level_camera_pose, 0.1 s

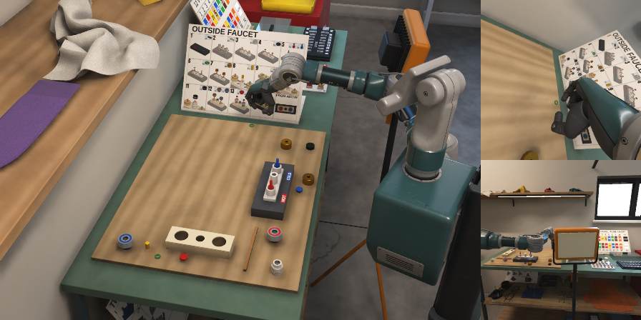R 61 1042 1630, -1 100 3, -74 -2 68, 14, tips 17 27 106, 17 67 108, 7 43 74, -10 40 66, -21 39 59. Base. Camera 1152, 0 60 80, 100 0 0
R515761658499600503426498568014t500500500i500500500m500500500r500500500l500500500 B500500500

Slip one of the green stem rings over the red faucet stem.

R513767667501600502436499577013m499500500
